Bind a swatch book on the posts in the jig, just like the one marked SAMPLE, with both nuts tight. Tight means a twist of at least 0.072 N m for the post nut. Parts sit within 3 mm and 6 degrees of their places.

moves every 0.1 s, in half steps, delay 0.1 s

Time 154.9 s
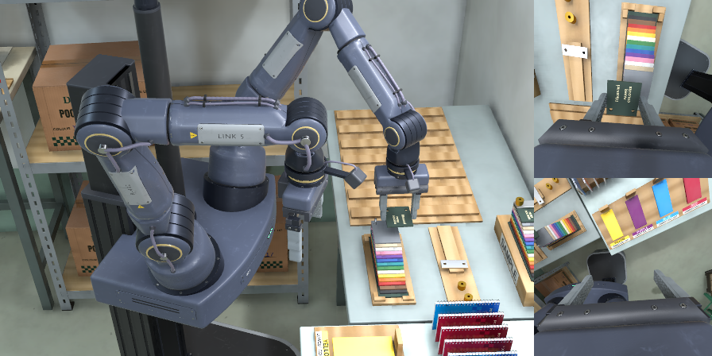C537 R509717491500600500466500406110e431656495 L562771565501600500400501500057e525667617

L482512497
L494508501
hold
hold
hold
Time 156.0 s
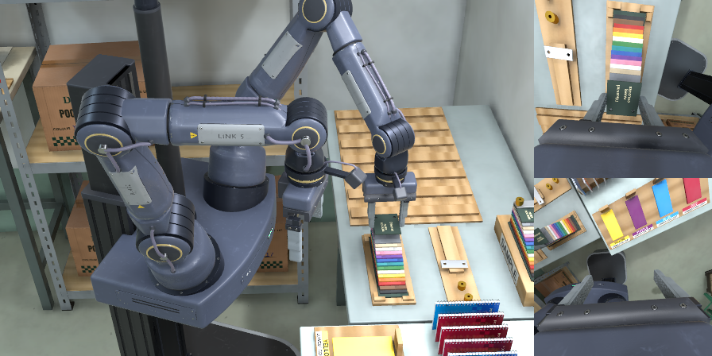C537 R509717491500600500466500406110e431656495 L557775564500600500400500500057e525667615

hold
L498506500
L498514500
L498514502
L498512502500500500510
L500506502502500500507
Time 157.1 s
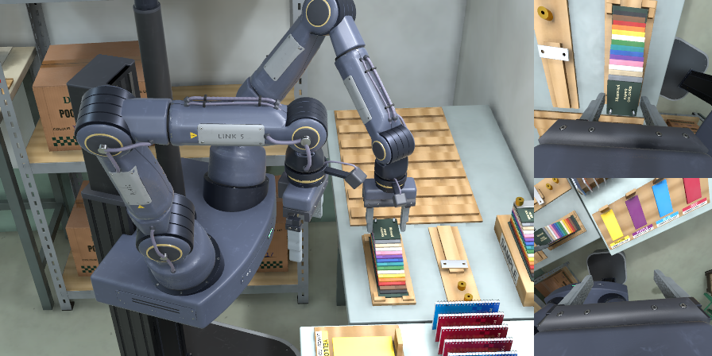C537 R509717491500600500466500406110e431656495 L557779564500600501400500500064e527668614

hold
L498490500
L502480498
L518470491
L540466483
L571478468500502500500
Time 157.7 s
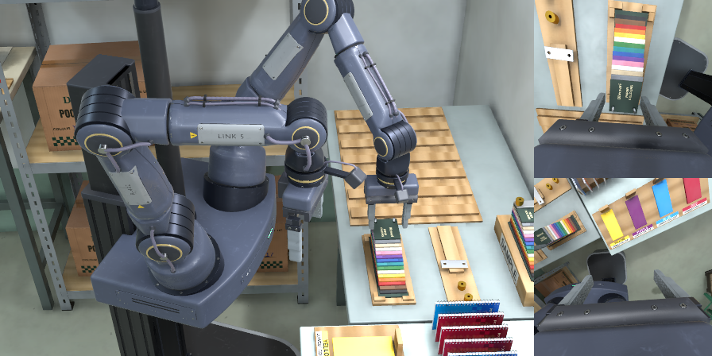C537 R509717491500600500466500406110e431656495 L559775563500600501400500500064e526668614

L595498456500504500500
L606520452500504500500
L606534452
L588542461498502498500
L564542473498502498500
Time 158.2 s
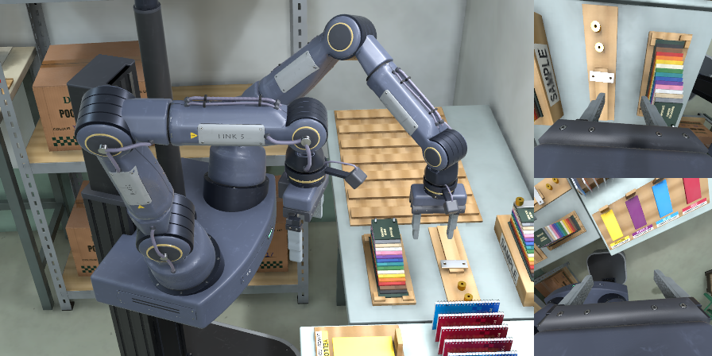C537 R509717491500600500466500406110e431656495 L581775553499600501400499503064e539681604

L537536484
L515530495
L504522499
L500514500
L498508502
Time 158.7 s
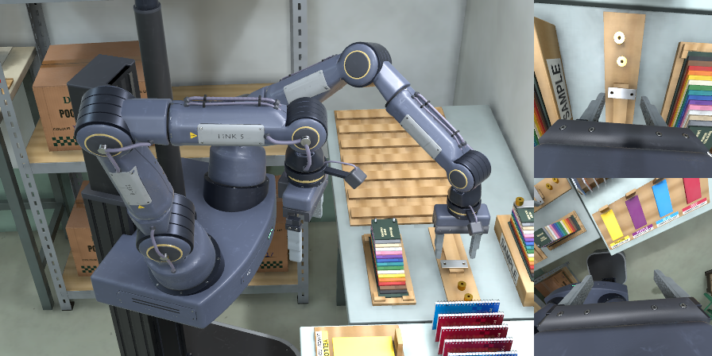C537 R509717491500600500466500406110e431656495 L594786547500600500400500504064e545691598

hold
hold
L500498502
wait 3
L500504500500502500500
L502510502
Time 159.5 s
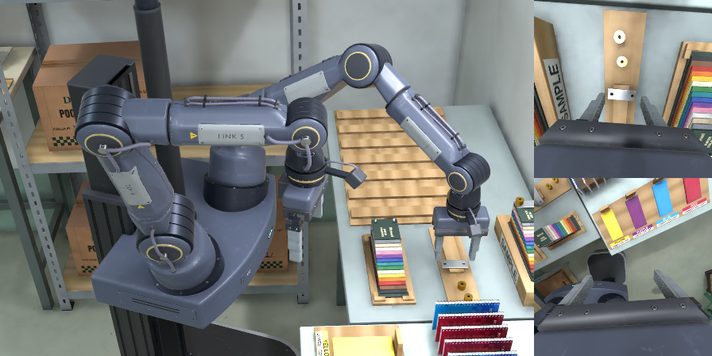C537 R509717491500600500466500406110e431656495 L594787547500600500400500504064e546692598

L502518502500502500500
L500524502
L500520502
L500510502
hold
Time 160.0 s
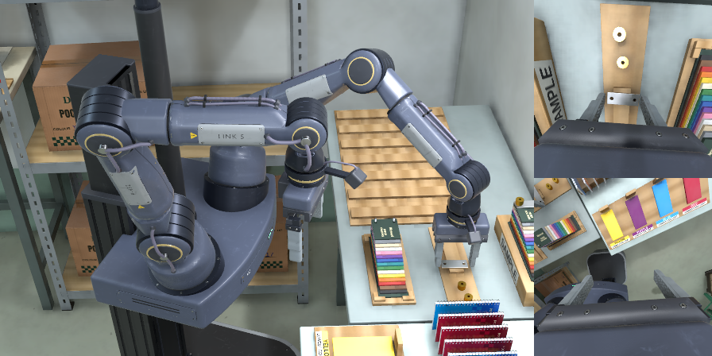C537 R509717491500600500466500406110e431656495 L594792547500600500400500505064e547695597

hold
L498498500500500500483
hold
hold
hold
hold
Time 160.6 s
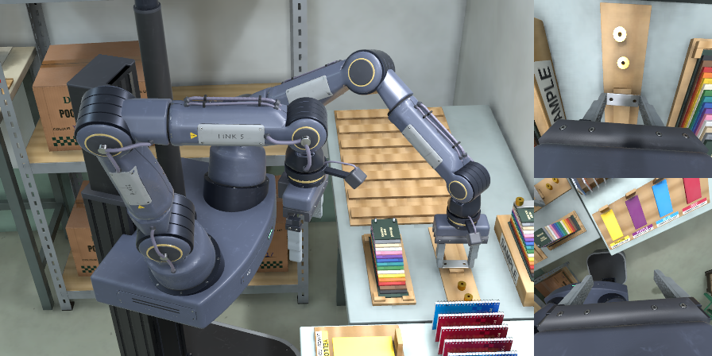C537 R509717491500600500466500406110e431656495 L594792547500600500400500505057e547695597

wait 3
L493490505
L486478510
L466454520
L439434534500498500500
L416424550500496500500
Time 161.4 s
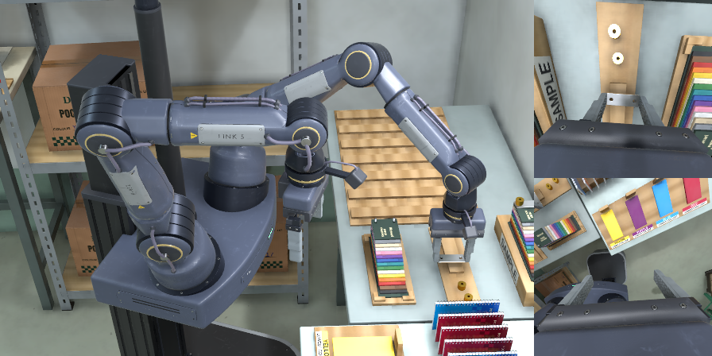C537 R509717491500600500466500406110e431656495 L591788549500600500400500505057e545690600

L400426560e435416572
L398444561500496502500
L402466560
L418490549502496502500
L441508534
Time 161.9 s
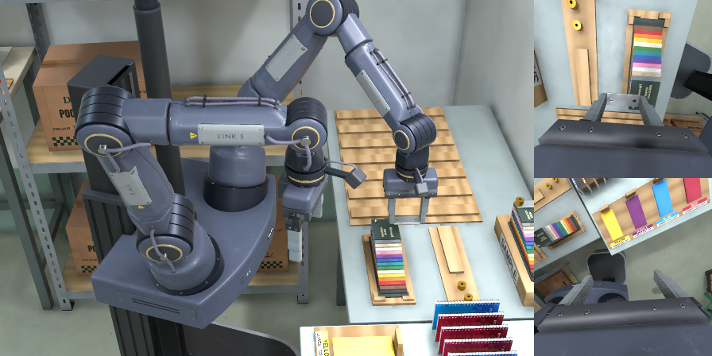C537 R509717491500600500466500406110e431656495 L566771564501600499400501502057e527668617

L464514522
L482512511
hold
L498502502
hold
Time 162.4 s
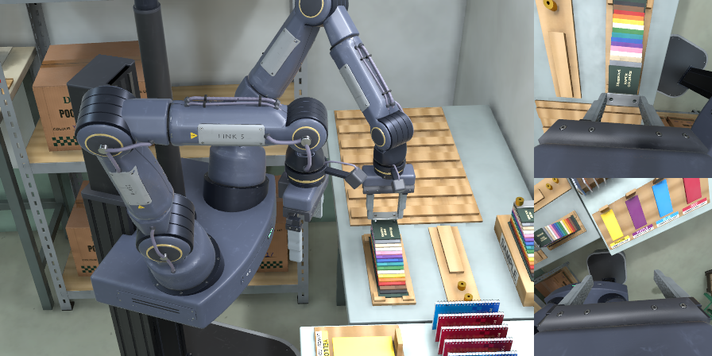C537 R509717491500600500466500406110e431656495 L557774569500600500400500501057e523666620

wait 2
L500500500
L500500500498500498500
L498502500
L498504500
L498506500
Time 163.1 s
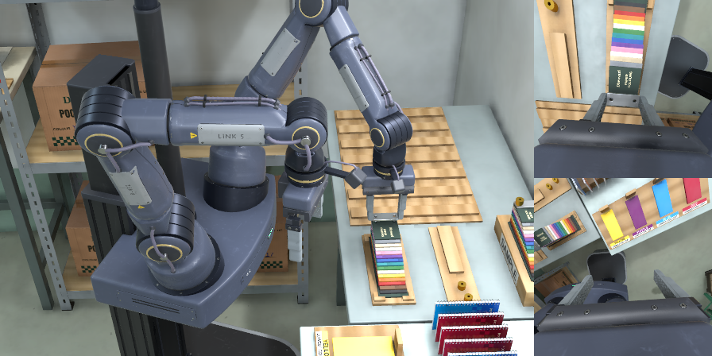C537 R509717491500600500466500406110e431656495 L557775569501600500400501501057e523666620

L500506500
hold
hold
hold
L498504502
L498510502
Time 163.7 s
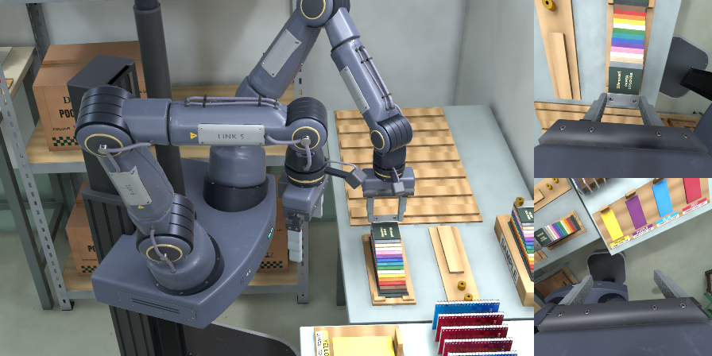C537 R509717491500600500466500406110e431656495 L558776569501600500400501501057e524666619

L498510502
L498508502500500500510
L498504500500500500507
hold
hold
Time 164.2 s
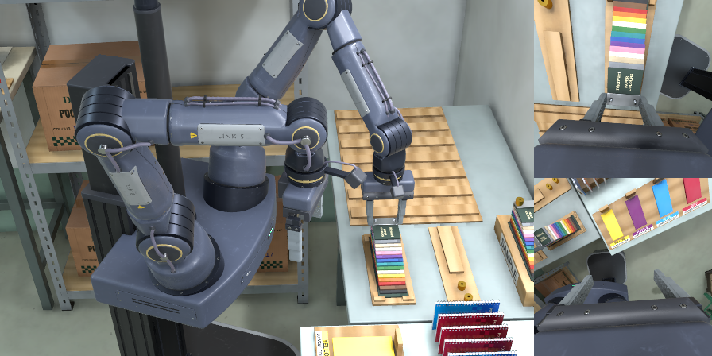C537 R509717491500600500466500406110e431656495 L557778569501600500400501501058e525667618

hold
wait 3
L500494502
L500490502
L500480500500496500500
L500470498500492500500
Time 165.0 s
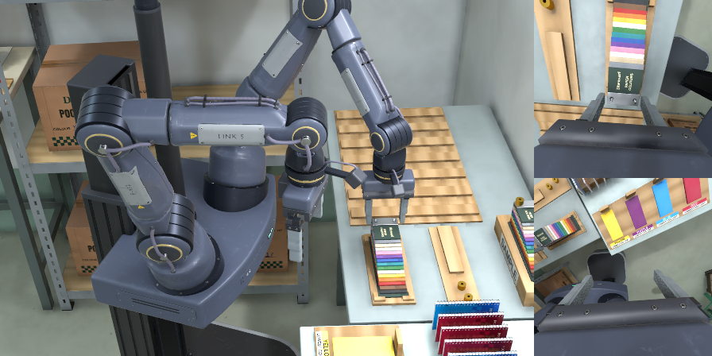C537 R509717491500600500466500406110e431656495 L558777569500600500400500500064e525667619

L505468493500482500500
L513476486500468500500
L520486481500452500500
L523494476500440500500
L525498472500434500500
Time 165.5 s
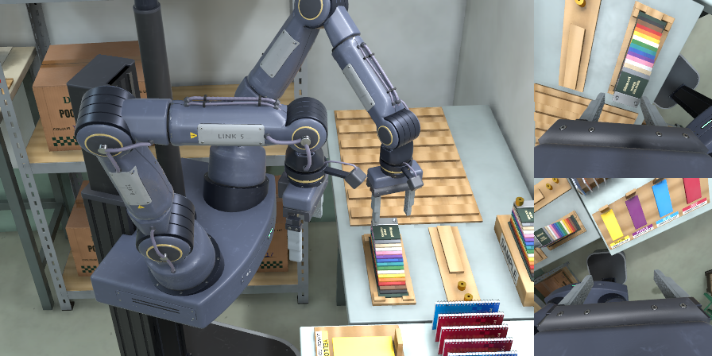C537 R509717491500600500466500406110e431656495 L561771565500600500404500471064e523666617

L528498470500430500500
L527498472500430500500
L527498472498430500500
L527498472498428498500
L525500472500430498500
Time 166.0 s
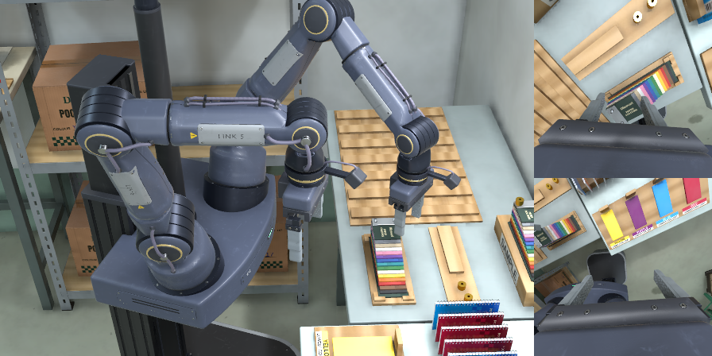C537 R509717491500600500466500406110e431656495 L569771557500600500443500418064e525668607

L528500470500430500500
L527498472500430500500
L527498472500428500500
L527500472498430500500
L527500472498430500500
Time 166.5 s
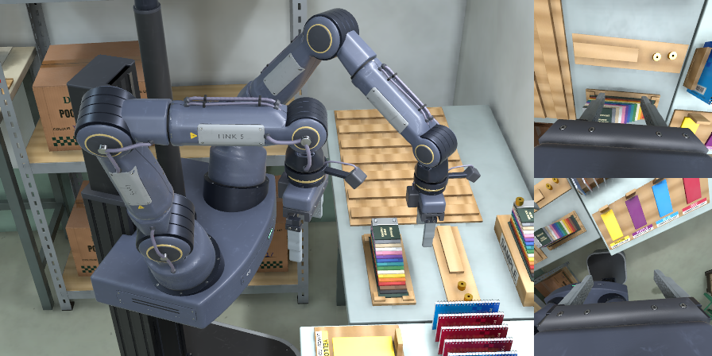C537 R509717491500600500466500406110e431656495 L577771549500600500507500400064e527672596

L527498472500432498500
L528498470500430498500
L528500470500428500500
L527502472500430500500
L527508472498428500500
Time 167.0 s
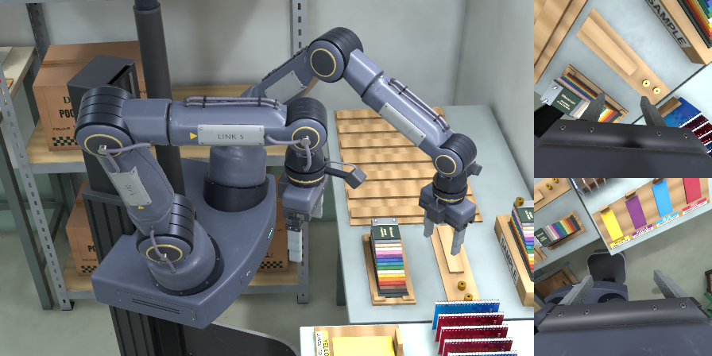C537 R509717491500600500466500406110e431656495 L585771541500600501567501426064e528677584

L527518472498430498500
L527526474500432498500
L523530476500438500500
L520532479498446500500
L517532485498458498500
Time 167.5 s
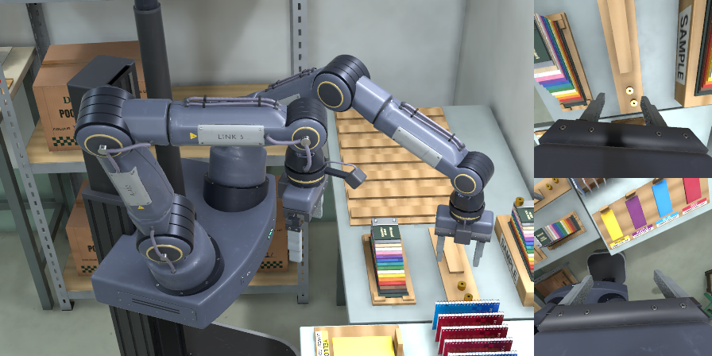C537 R509717491500600500466500406110e431656495 L592777533500600501598500480064e531688574

L512530490500470498500
L505526495500484500500
L500524500
L500516502498498500500
L500512502
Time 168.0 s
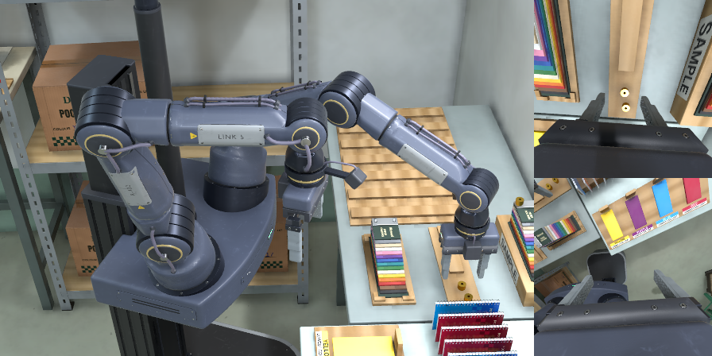C537 R509717491500600500466500406110e431656495 L594785531500600501600500499064e533695570

L500508502
L500506502
L498502502
hold
hold
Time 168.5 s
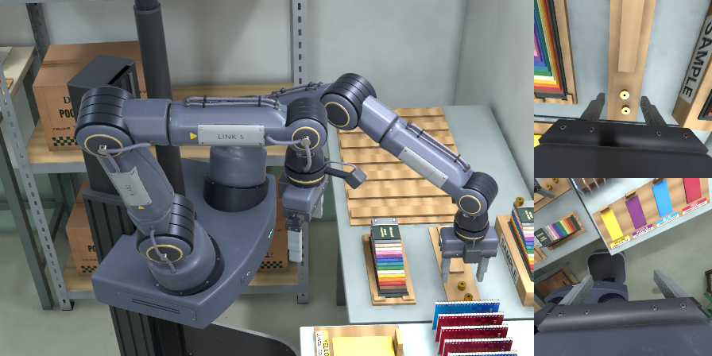C537 R509717491500600500466500406110e431656495 L594787531500600500600500499064e534696569

L500498502
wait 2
L500498502500500500464
hold
L502500502
L504500503
hold
L499502504
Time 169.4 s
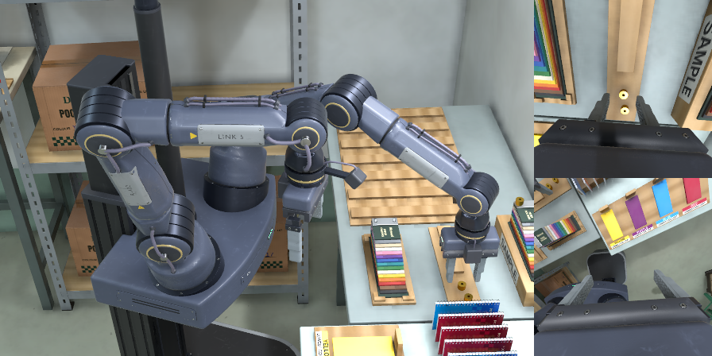C537 R509717491500600500466500406110e431656495 L595787531500600500600500499040e534697569

L499512504
L500520502
L500522500
L498520502
L498514502
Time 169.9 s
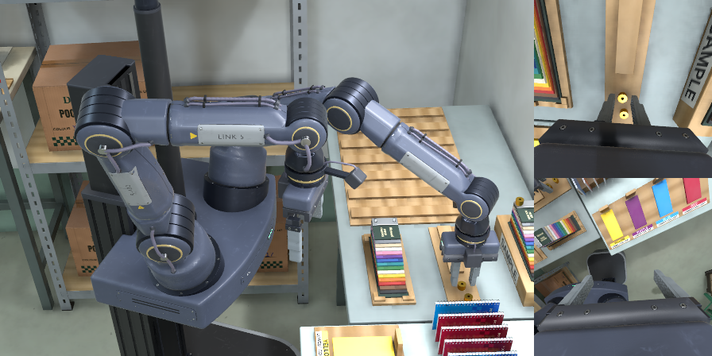C537 R509717491500600500466500406110e431656495 L595791531500600500600500499028e535699569

L498508502
hold
hold
L500498502500500498480
hold
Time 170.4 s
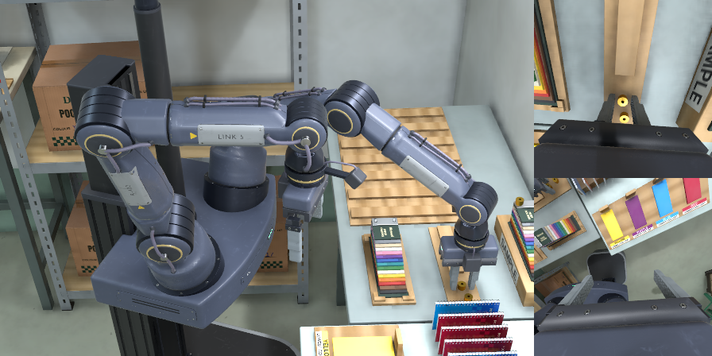C537 R509717491500600500466500406110e431656495 L595793531500600500600500499028e535700569

hold
hold
hold
hold
hold
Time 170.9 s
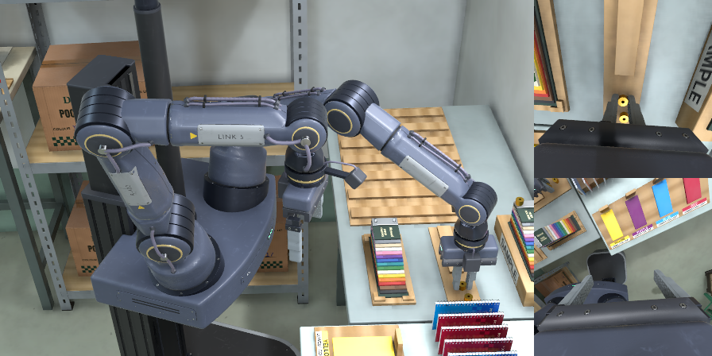C537 R509717491500600500466500406110e431656495 L595793531501600500600499499016e535700568

hold
L498488502
L495474503
L485446514500496500500
L471424527500492502500
L444416551500484500500
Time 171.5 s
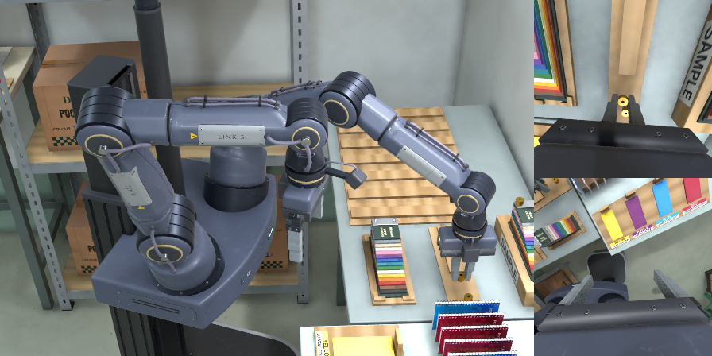C537 R509717491500600500466500406110e431656495 L593785533501600500600499501016e533695570

L418422573500478500500
L402442586500474502500
L399466590502474502500
L399486590502474502500
L404498587502474502500
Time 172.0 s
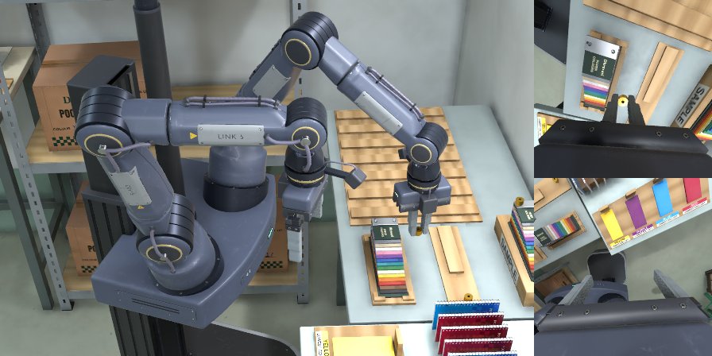C537 R509717491500600500466500406110e431656495 L570770553501600500597499523016e515669583

L416506575502478500500
L433510559502482500500
L457512537502488500500
L480510519500494500500
L493506507
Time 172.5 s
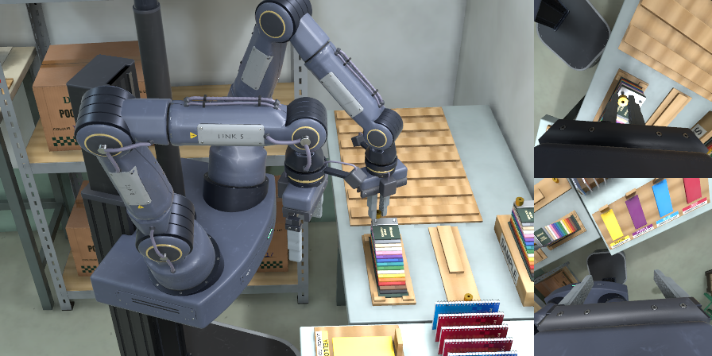C537 R509717491500600500466500406110e431656495 L552772569500600501592500538016e503659594

hold
L498500502
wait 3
L500500502
L500504502500500502500
L500506502
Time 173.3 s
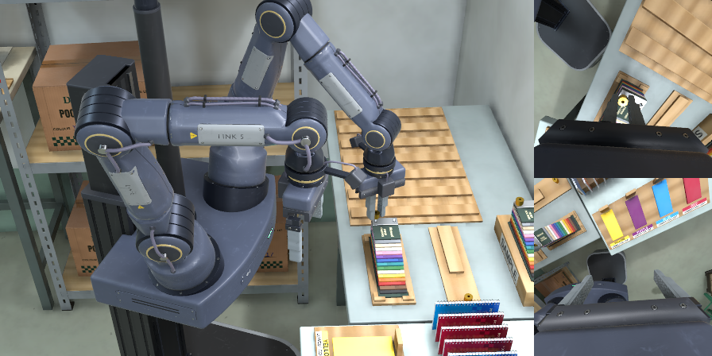C537 R509717491500600500466500406110e431656495 L552773569500600500592500539016e503659594

L500508502
L498508502
L498506502
hold
hold
L500502502500534500500
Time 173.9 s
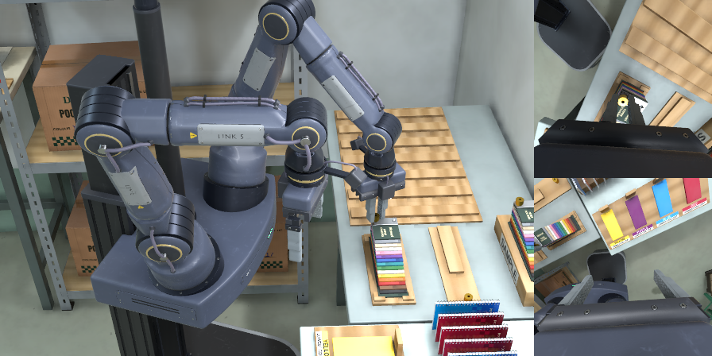C537 R509717491500600500466500406110e431656495 L552775569499600500592501539016e504660593

L500502502500570500500
L500502502500594500500
L500502502498608500500
L500502502498616500500
L500502502500616500500
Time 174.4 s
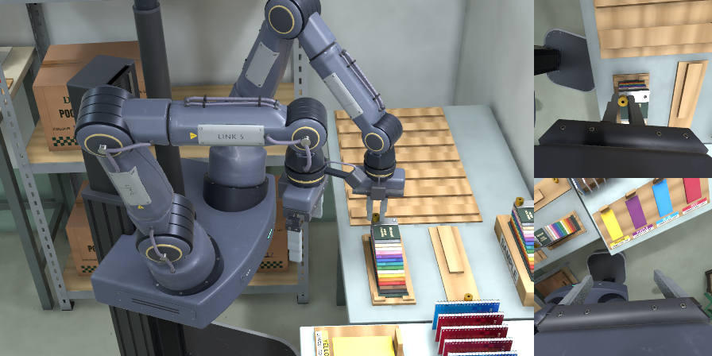C537 R509717491500600500466500406110e431656495 L552775569499600500597501475016e508660600

L500502502500614500500
L500502502500616500500
L500500502500614500500
L500500502500616500500
L500500502500616500500
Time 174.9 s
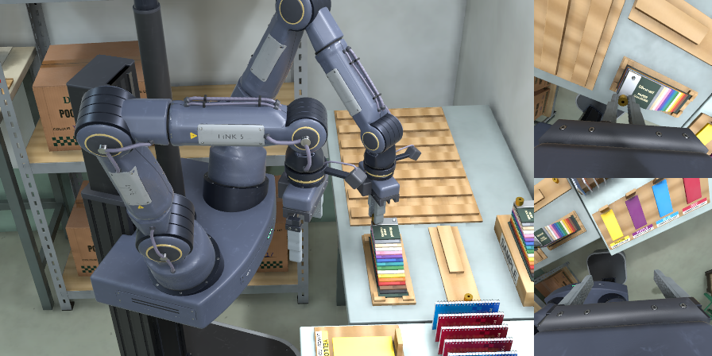C537 R509717491500600500466500406110e431656495 L552775569500600501534501406016e514661608

L500500502500614500500
L500500502500616500500
L500500502500616500500
L500500502500614500500
L500500502500616500500
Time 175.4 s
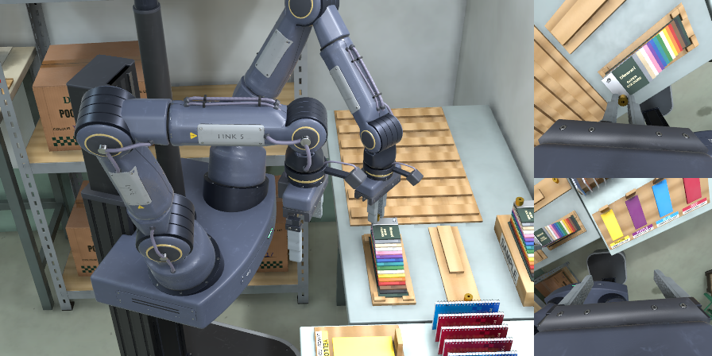C537 R509717491500600500466500406110e431656495 L552775569501600500425501434016e519663615

L500500502500612500500
L500500502500612500500
L500500502500616500500
L500500502500612500500
L498500502500616500500
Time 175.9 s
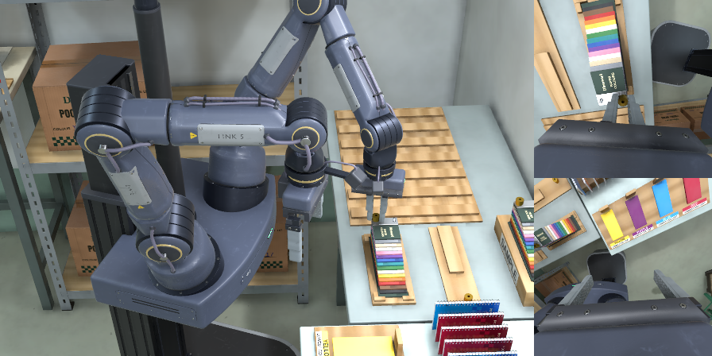C537 R509717491500600500466500406110e431656495 L552775569500600500406500535016e523666622

L498500502500614498500
L500500502500614498500
L500500502500616500500
L500500502500616500500
L500500502500612500500
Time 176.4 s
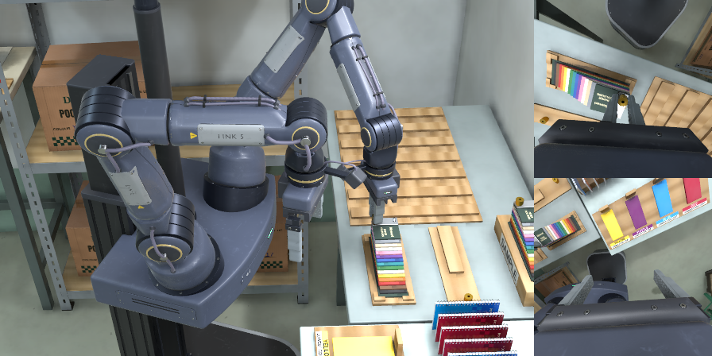C537 R509717491500600500466500406110e431656495 L552775569500600499488501599016e528670628

L500500502500600500500e521522520
L500500502500582500500
L500500502500548500500
hold
hold
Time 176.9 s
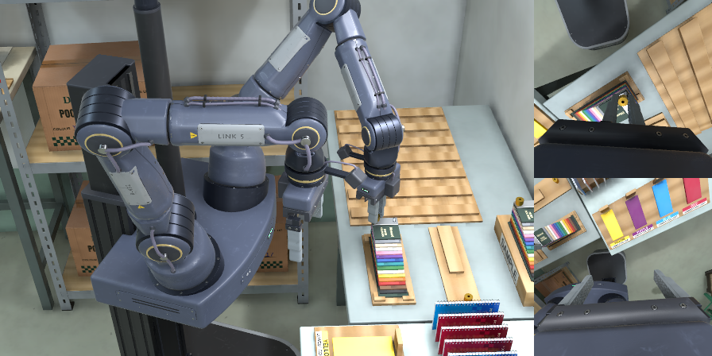C537 R509717491500600500466500406110e431656495 L552775569499600500562501579016e532674632

hold
L498500500500498498510
L498500502500500498508
L500500502500500500500
hold
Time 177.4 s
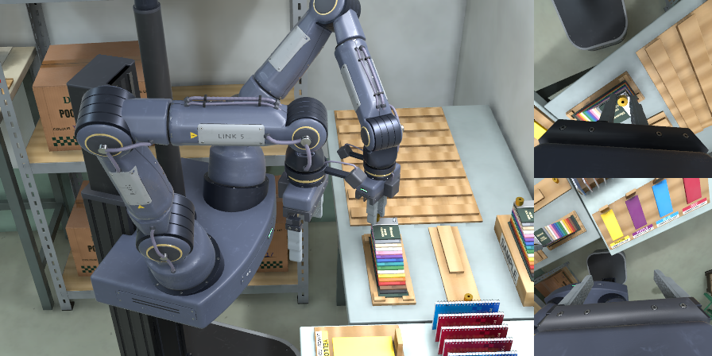C537 R509717491500600500466500406110e431656495 L552776570500600500564500577026e532674632

L498498500500480500500
L498498500500448500500
L498498500500420500500
L498498500500398500500
L498498500500390500500
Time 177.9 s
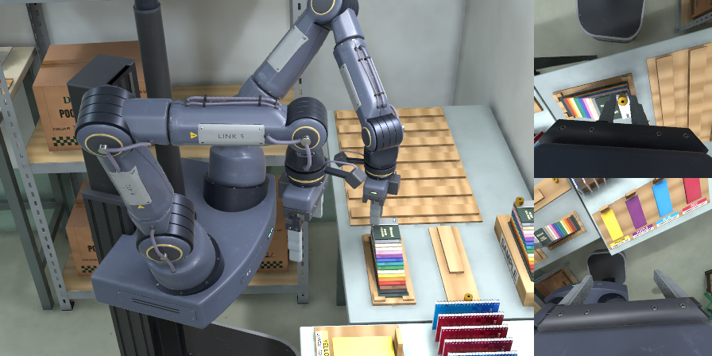C537 R509717491500600500466500406110e431656495 L552775569500600500524500597024e530672630

L498500502500386500500
L498498502500384500500
L498498500500384500500
L498500500500386500500
L500498502500386500500
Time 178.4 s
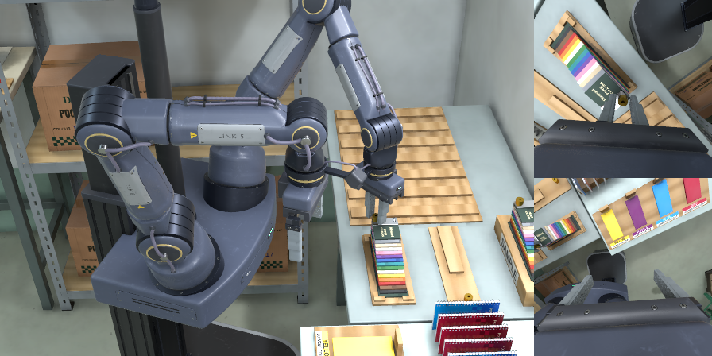C537 R509717491500600500466500406110e431656495 L552776569500600499425501566024e525668625

L500498502500386500500
L498498500500386500500
L498498502502386500500
L498498502500384500500
L498500502500384500500
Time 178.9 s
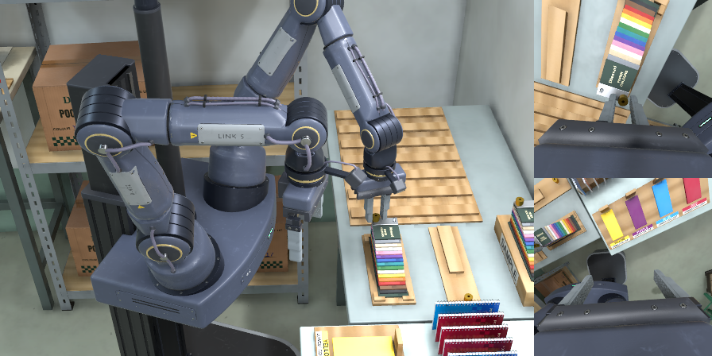C537 R509717491500600500466500406110e431656495 L552775569500600500406500465024e521664618

L498500502500384500500
L498500500500386500500
L498498500500384500500
L500498502500384500500
L500498502500384500500
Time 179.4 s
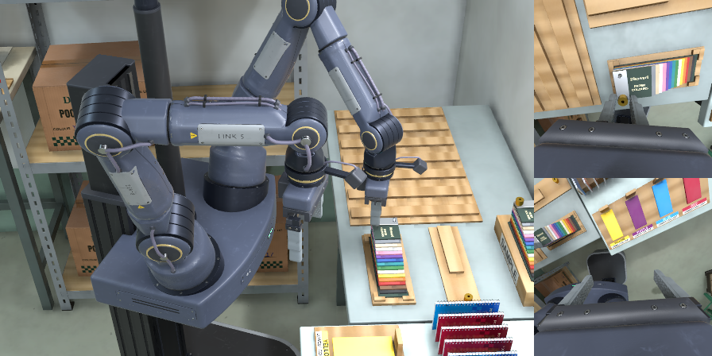C537 R509717491500600500466500406110e431656495 L552775569500600501488501401024e516662612

L498498502500386500500
L498500500500386500500
L498500500500384500500
L500498502500386498500
L500498502500382498500
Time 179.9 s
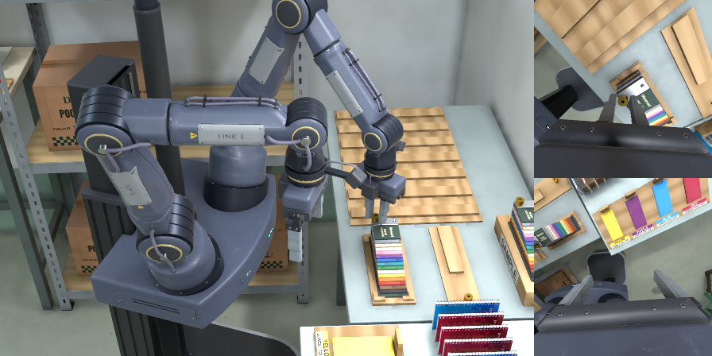C537 R509717491500600500466500406110e431656495 L552775569499600500582501443024e511660604

L498500502500384500500
L498500500500386500500
L498498502500386500500e480500466
L498498502500392500500
L498500502500406500500
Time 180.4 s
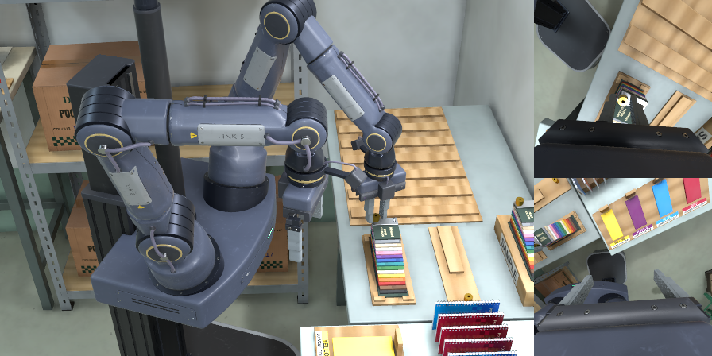C537 R509717491500600500466500406110e431656495 L552775569499600500589501546024e505660594

L500500500500434498484e477508459
L500498502500470498500
hold
hold
hold
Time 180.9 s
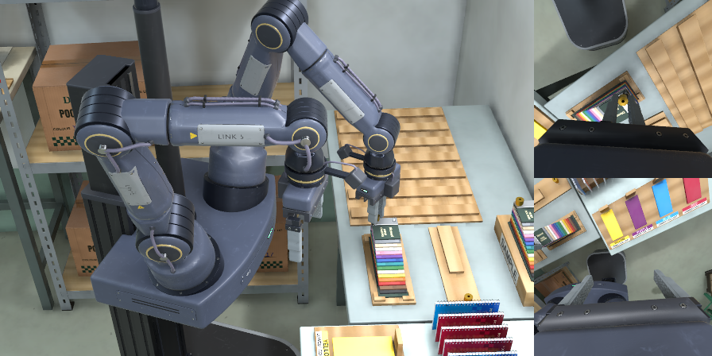C537 R509717491500600500466500406110e431656495 L552775569500600500564500577016e500660587

hold
L500500502500518500500
L498500502500550500500
L498500502500580500500
L500500502500600502500
L500500502500612502500
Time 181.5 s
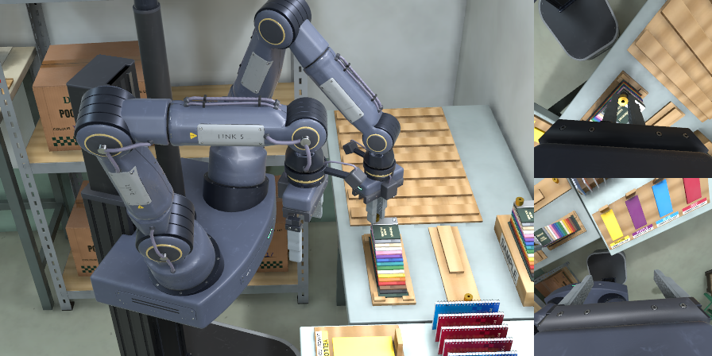C537 R509717491500600500466500406110e431656495 L552775569500600500586500551016e503660591

L500500502500616500500
L500500502500616500500
L500500502500618500500
L500500502500616502500
L500500502500616502500
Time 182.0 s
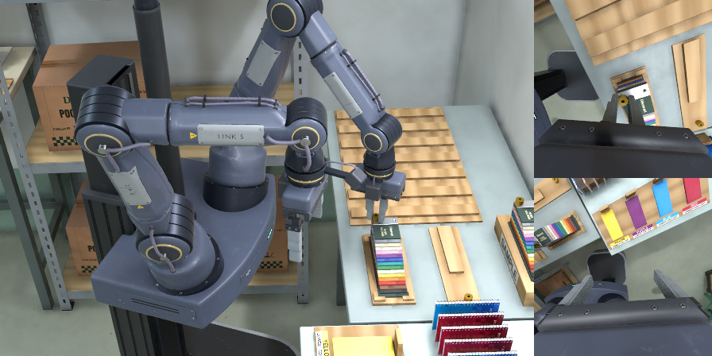C537 R509717491500600500466500406110e431656495 L552775569500600501585500448016e509660601

L500500502500614500500
L500500502500614500500
L500500502500616500500
L500500502500616500500
L500500502500614500500
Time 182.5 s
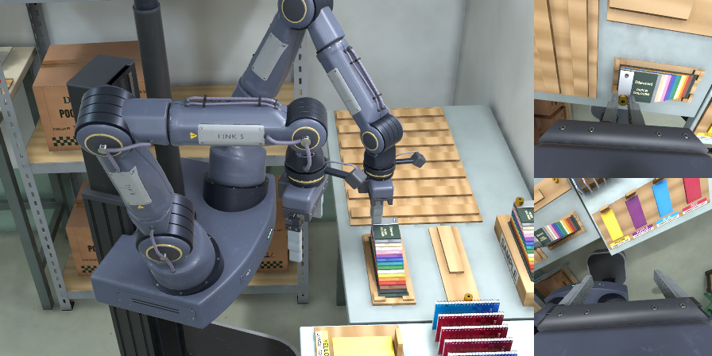C537 R509717491500600500466500406110e431656495 L552775569500600501493501400016e515661610

L500500500500616500500
L500500500500616500500
L500500500500616500500
L500500500500616500500
L500500500500616500500
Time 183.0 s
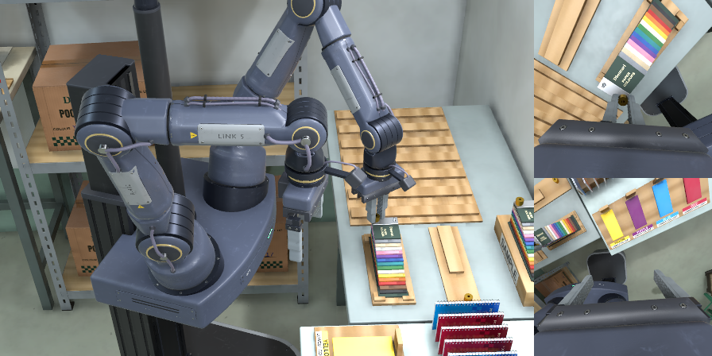C537 R509717491500600500466500406110e431656495 L552775570500600501409501459016e520663617

L498500500498614500500
L498500500498616500500
L498500500500616500500
L498500500500614500500
L498500500500616500500
